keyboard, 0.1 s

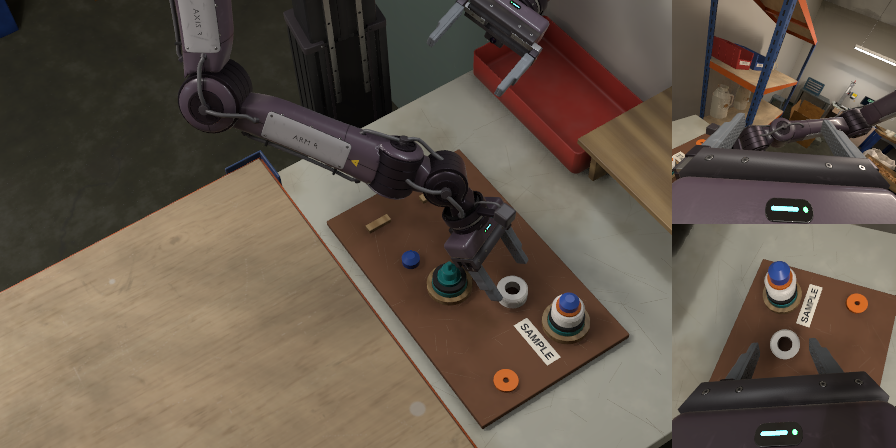R 136 1366 863, 45 84 -31, -57 0 -82, 71. L 86 1051 1025, -63 7 -78, -75 -31 58, 110. Base. Camera 1429, -8 81 58, 100 10 0

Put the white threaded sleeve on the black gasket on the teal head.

R> d3 f9 s3
